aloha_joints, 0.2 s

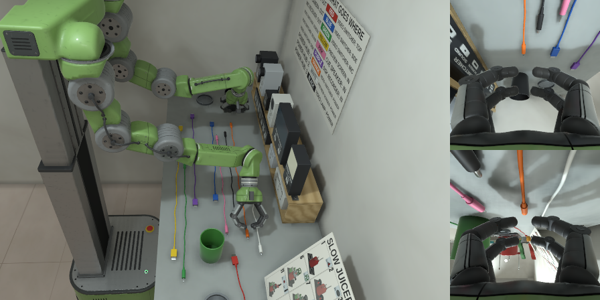R joints -8 11 44 22 -13 -106 49, 555 -320 40, -2 -74 -67, 100 -2 -1, 20, tips 18 -18 131, 18 18 131, -18 18 131, -18 -18 131. L joints -3 3 51 52 23 -133 45, 551 278 124, 0 42 -91, -100 0 0, 19, tips 18 18 131, 18 -18 130, -18 -18 130, -18 18 130. Torso joints 809. Base. Camera 320 -1017 1070, 12 73 -68, 99 -8 9
[-0.056, 0.053, 0.884, 0.902, 0.402, -2.323, 0.793, 0.15, 0.018, 0.018, 0.131, 0.018, -0.018, 0.130, -0.018, -0.018, 0.130, -0.018, 0.018, 0.130, -0.132, 0.200, 0.761, 0.384, -0.233, -1.857, 0.855, 0.16, 0.018, -0.018, 0.131, 0.018, 0.018, 0.131, -0.018, 0.018, 0.131, -0.018, -0.018, 0.131, 0.809, 0.000, 0.000, 0.000]

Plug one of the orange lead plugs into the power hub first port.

[-0.056, 0.052, 0.885, 0.902, 0.403, -2.325, 0.793, 0.16, 0.018, 0.018, 0.131, 0.018, -0.018, 0.130, -0.018, -0.018, 0.130, -0.018, 0.018, 0.130, -0.153, 0.291, 0.620, 0.329, -0.334, -1.803, 0.925, 0.11, 0.018, -0.014, 0.131, 0.018, 0.014, 0.131, -0.018, 0.014, 0.131, -0.018, -0.014, 0.131, 0.809, 0.000, 0.000, 0.000]
